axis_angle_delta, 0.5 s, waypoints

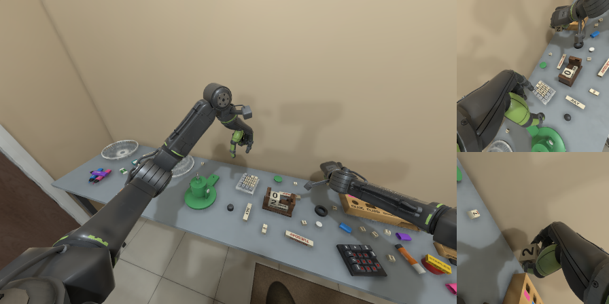R 713 -249 98, 38 -43 -82, 92 28 28, 23, tips 15 18 124, 15 70 125, 7 44 67, -10 40 60, -21 40 54. L 556 134 266, -19 -1 -98, -82 54 16, 37, tips 15 -11 124, 15 -82 126, 6 -44 74, -10 -40 66, -21 -39 60. Base. Head 17 36. Camera 108 47 602, 77 23 -60, 30 -95 1

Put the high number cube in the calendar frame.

right position: -5.3 9.3 6.1; rotation: -0.72 -0.48 0.50 39.0; gripper: 0.8; thumb: 0.0 1.2 -0.2; index: 0.1 -1.1 -0.3; middle: 0.0 0.1 -0.4; ring: -0.1 0.2 -0.3; little: 0.0 0.2 -0.4
left position: 2.3 -10.6 6.2; rotation: -0.26 -0.47 0.84 16.2; gripper: 3.7; thumb: 0.0 0.0 0.0; index: 0.0 -0.1 0.0; middle: 0.0 0.0 -0.1; ring: 0.0 0.0 0.0; little: 0.0 0.0 0.0
base: 0.0 0.0 0.0
head: 0.0 -0.1
